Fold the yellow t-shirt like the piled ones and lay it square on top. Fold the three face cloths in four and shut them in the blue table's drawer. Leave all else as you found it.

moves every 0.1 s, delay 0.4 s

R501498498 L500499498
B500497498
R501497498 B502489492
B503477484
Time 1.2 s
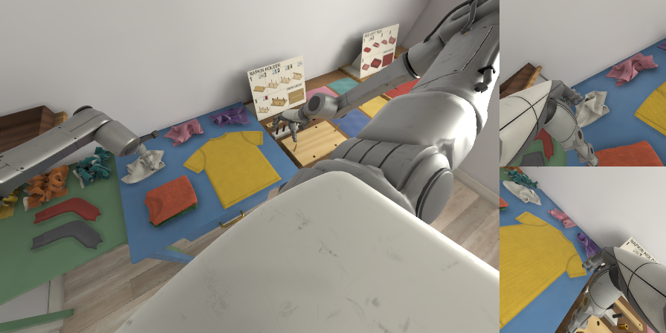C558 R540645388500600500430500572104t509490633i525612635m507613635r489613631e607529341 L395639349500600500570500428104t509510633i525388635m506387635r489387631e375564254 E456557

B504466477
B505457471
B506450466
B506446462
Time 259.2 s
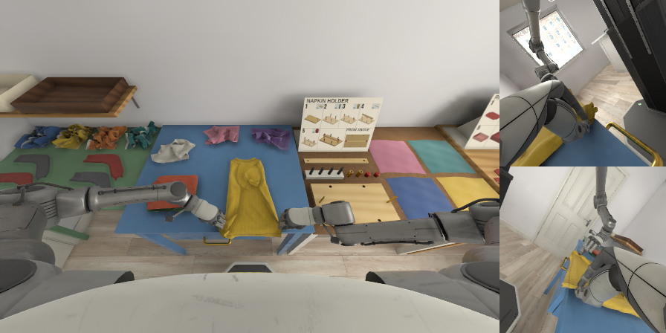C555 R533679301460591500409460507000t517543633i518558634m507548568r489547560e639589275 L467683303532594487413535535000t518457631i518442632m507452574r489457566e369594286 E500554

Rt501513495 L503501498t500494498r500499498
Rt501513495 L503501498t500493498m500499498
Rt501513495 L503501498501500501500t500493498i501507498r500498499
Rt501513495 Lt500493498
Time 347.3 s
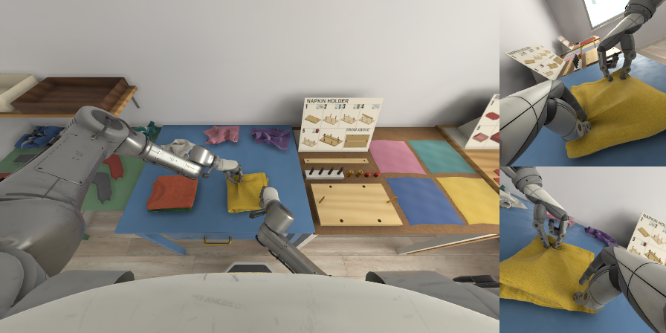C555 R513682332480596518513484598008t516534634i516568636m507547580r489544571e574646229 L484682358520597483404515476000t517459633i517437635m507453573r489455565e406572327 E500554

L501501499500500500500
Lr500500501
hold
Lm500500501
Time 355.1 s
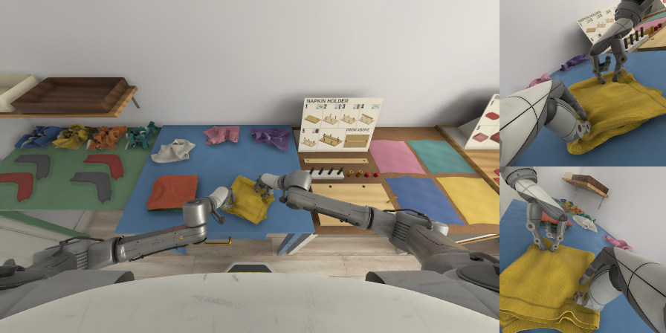C555 R512682341475597493427486567007t516534634i516568636m507547580r489544571e613619278 L479682329525597506465515407000t517459633i517437635m507453578r489457569e381623261 E500554

R501501485500510500500 L499500499500510500500r500500501
R500501485501510500500 L499501500500511500500
R500501486501511500500 L500501500500510500500
R500501485500511500500t499495501 L500501500499510500500m500500501
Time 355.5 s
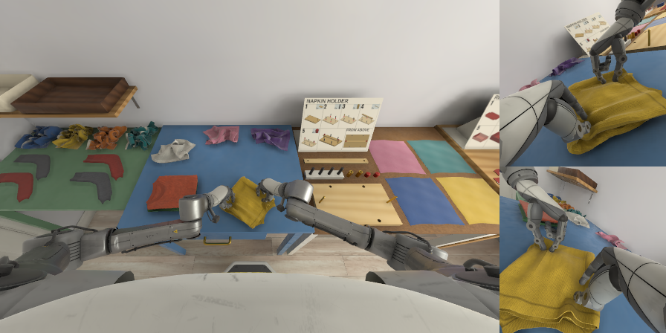C555 R513682336474597497438486577007t516534634i516568636m507547580r489544571e610627265 L478682329525597502452515414000t517459633i517437635m507453578r489457569e377617267 E500554

R501501485500511500500 L500500499499510500500
R500500485500510500500 L501500500500510500500
R500500485501510500500 L502501499500511500500
R500500485501511500500 L502500499500511500500
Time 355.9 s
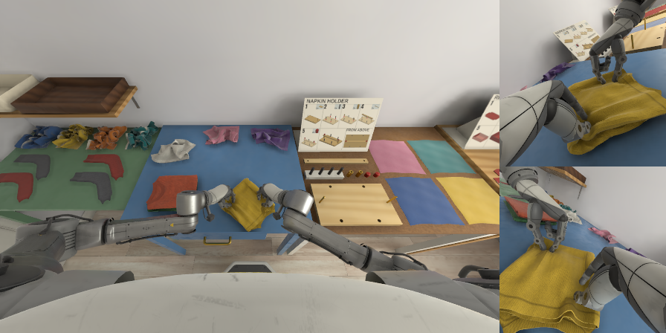C555 R513682331474597501450486585007t516535634i516568636m507547580r489544571e605634252 L478682329525597499440515422000t517459633i517437635m507453578r489457570e375612273 E500554

R500500485500511500500 L501500500500510500500
R500501485500511500500 L502500500500510500500
R499500486501510500500t499494502 L503500500500510500500
R499500486501510500500 L503500499499510500500
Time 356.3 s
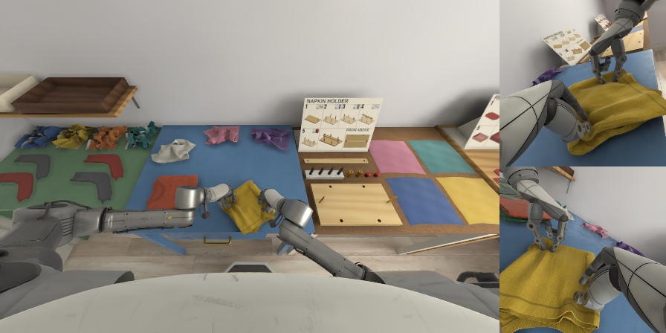C555 R514682325475597505463485592007t516535634i516568636m507547580r489544571e599638239 L479682329525597495428515432000t517460633i517437635m507453579r489457570e374606280 E500554

R499501486500511500500 L503500499499510500500
R499501485500511500500 L504500499500511500500
R498500485501511500500t499494501 L504500499500511500500
R498500486501511500500 L504500498500510500500
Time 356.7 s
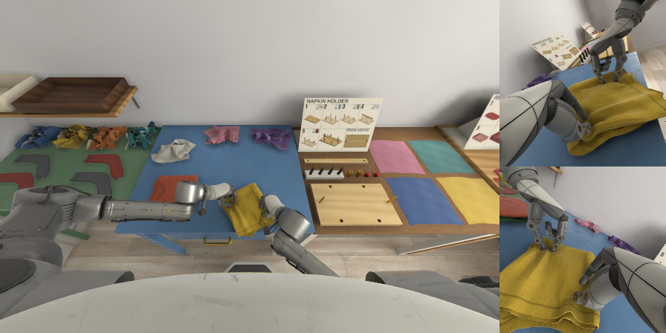C555 R513682320476597509477485596007t516534635i516568636m507547580r489544571e590641226 L479682329524597491419515443000t517460633i517437635m507453579r489457570e374599289 E500554

R498501486500511500500 L505501498500510500500
R498500486500510500500t499494500 L505500498500510500500
R498500486501510500500 L505500498500510500500
R498500486501511500500 L505501498500510500500
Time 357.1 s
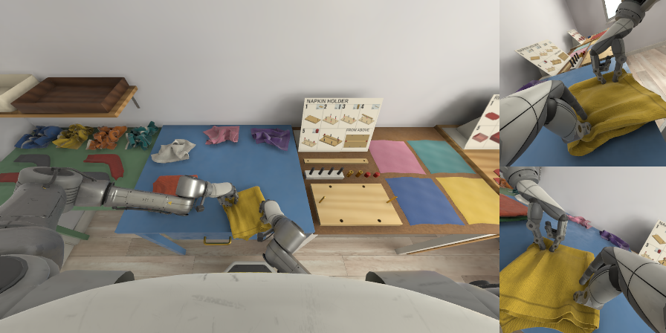C555 R513682314478597512492485599007t516534635i516568636m507547580r489544571e580642214 L480682329522597487411515456000t517461633i517437635m507453579r489457570e377592298 E500554

R498500486500511500500 L506500498499511500500
R497500487500510500500t499496501 L506500498500510501500
R498500491501507500500 L505500498500507501500
R500500495501504500500
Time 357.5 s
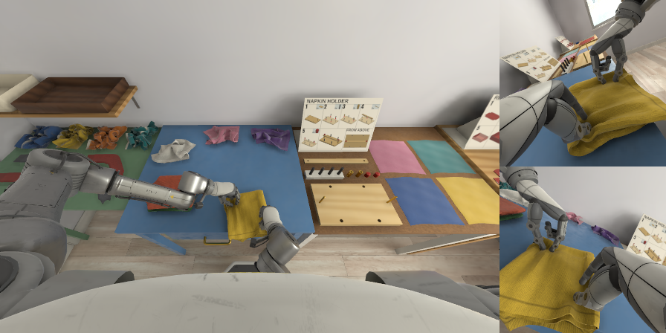C555 R512682309480597516506485599008t516533634i516568636m507547580r489544571e569641204 L482682328521597485406515469000t517461633i517437635m507453579r489457570e381586306 E500554

Rt499496501
Rt499496501
Rt499496501
hold
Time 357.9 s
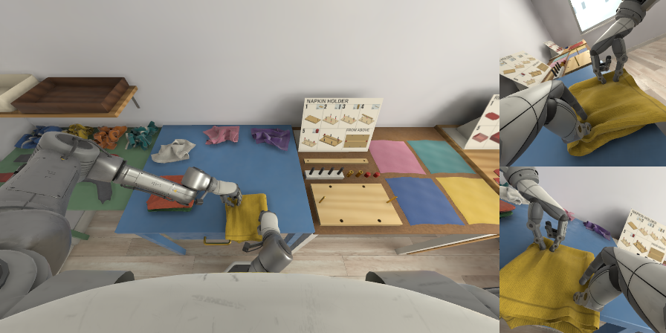C555 R511682305482597518518485597008t516533634i516568636m507547580r489544571e559639195 L483682328518597482403514481000t517462633i517437635m507453579r489457570e387580314 E500554

Rt499496501
R501499499 L502500499
R501493499t499497501e502495502 L502494499e502495501
R501485500e502486502 L502486499t500501501e501486500
R501477500e501479501 L501478499e501479500
R501473499t500501500e500478501 L501474498e500476501
R501473499t500503499e500479501 L501474498t499502500i499497500m500500501r500500501e500476501
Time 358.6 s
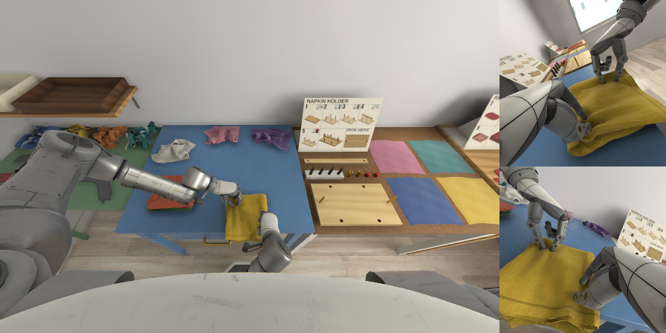C555 R511682305482597518519486597008t516534634i516568636m507547580r489544571e559638195 L483682328518597482403514481000t517462633i517437635m507453579r489457570e388580315 E500554

R501478499e500479501 L501477499t499503500i499496500e501479501
R501485500e500480501 L501485500e503484500
L501494499e503493500
Le501499500
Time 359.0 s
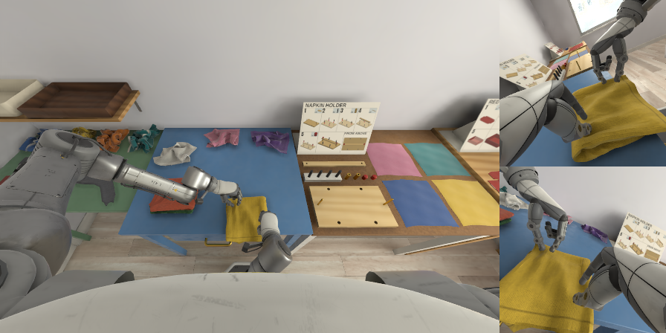C555 R511681305482597518519485597011t515531635i516568636m507547580r489544571e559638195 L483681327518597482403514481002t516463634i517437636m507453579r489457570e387579315 E500554

hold
hold
hold
R501497498500498501500t500499500e510501504 L497496492500494500500t500501500i500499500
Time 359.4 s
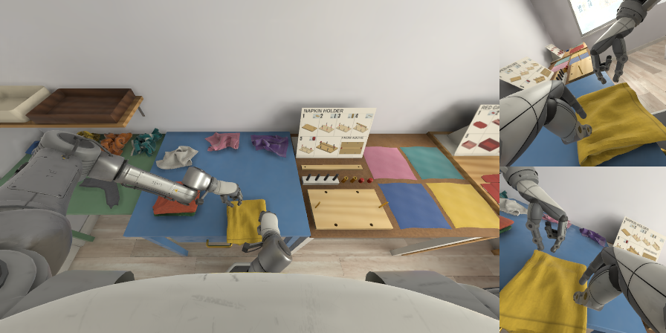C555 R511682305482597518519485597008t516534634i516568636m507547580r489544571e559638195 L483683327518597482403514481007t516466634i517433636m507453580r489457571e388580314 E500554

R501495497501495501500i500501500e520502508 L492493486500487500500
R501494497501494501500t500499500e525503510 L490492483500483500500t500502500i500498500
R502495496501494501500e524502509 L491493482501482499500
R503496496501495501500t500499500i500501500e521501507 L492494483501482499500t500502500i500498500
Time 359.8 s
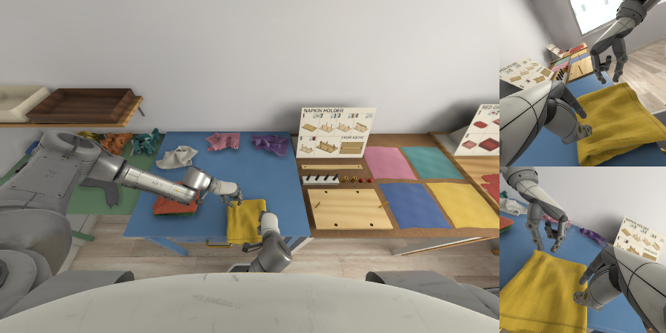C555 R511682305482597518519485597008t516534634i516568636m507547580r489544571e559638195 L483682327518597482403514481007t516466634i517433636m507453580r489457571e388580314 E500554

R503496496501495501500e517500505 L492495484501483500500
R502497496500494501500t500498500i500502500e515499503 L495495484500483500500t500502500i500498500e487525455
R503497496500494501500t500499500i500501500e514498503 L497496484500483500500
R503498496501495501500t500498500i500502500e514498502 L498497484501483499500i500498500
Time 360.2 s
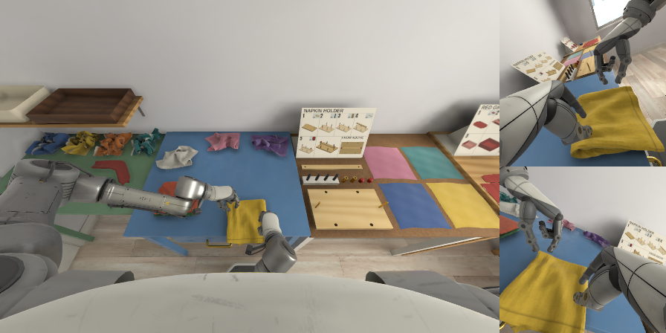C555 R511680304479596518511484598009t516533634i517568636m507547580r489544571e568639198 L480679321522597486409515460009t516467634i517432635m507453580r489457571e375590297 E500554

R503499495502496501500t500499500 L499498483501483499500t500501500i499498500
R502500495503497500500t500498500i500503500 L500499484501484497500t499502500i499497500
R502500495504499499500t500499500i500501500 L501500486502484495500
R503500494505500499500t499497500i499503500 L502501486502484494500t500503500i500497500
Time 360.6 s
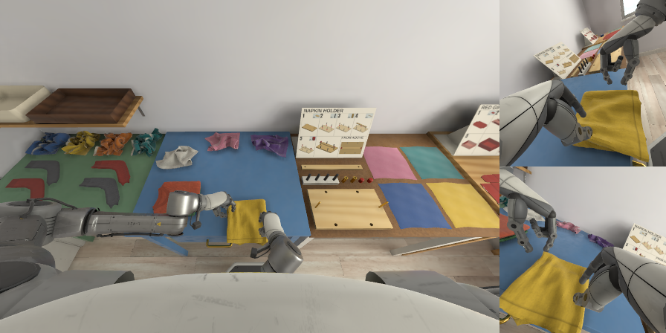C555 R512679303477596517504484599011t515531634i517569636m507547580r489544571e575639199 L477678315525597492422515439012t515469634i517430635m507453580r489457571e368601278 E500554

R503500493505501500500t500499500i499501500 L502501486502484494500t500501500i500499500
R503500493505501500500t500497500i500503500 L503501486502484493500t500502500i500498500
R502501493505500500500t500499500i500501500 L503501486502484493500
R502501493505500499500t500497500i500504500 L504500485502485494500t500503500i500497500
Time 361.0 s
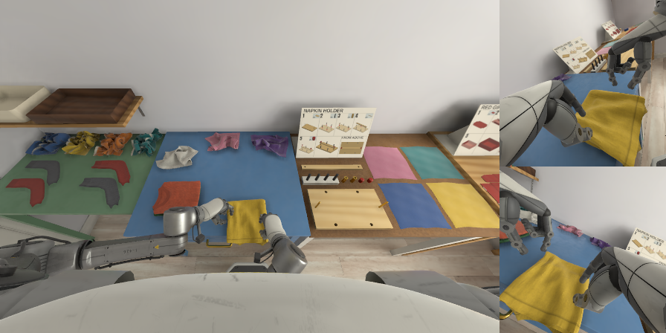C555 R512679301476595519499480598014t515530634i517571636m507547580r489544571e578637198 L477677310530595499440518422015t515471634i516428635m507453580r489457571e369612256 E500554

R503501492505500499500t500499500i500501500 L504500486502485494500t500501500i500499500
R503501492505500499500t500497500i500503500 L504501486502484494500t500503500i500497500
R503501492505500500500t500499500i500501500 L504501486503484494500t500501500i500499500e543510438
R503502492505501500500t500497500i500503500 L504501486503484494500t500503500i500497500
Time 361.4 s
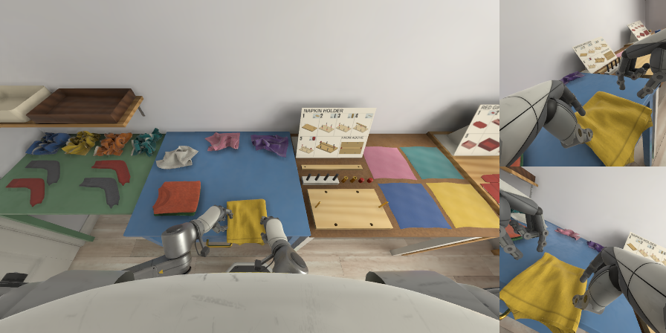C555 R513679299477594526500473596017t515527634i517574636m507547580r489544571e577635192 L477677305538592509462525411017t515473634i516426635m507453580r489457571e376622232 E500554

R503502492506501500500t500499500i500501500 L504500486504486494500t500501500i500499500
R502502489509501500500t499496500i499504500e485488478 L504502485508491496500t499504500i499496500
R502504485511500500500t500500499i499500500e499488483 L505504482513497498500t500501500i499500500
R501509482511499500500t500497500i500503500e526494498 L505509478514501499500t500504500i500497500e634478434
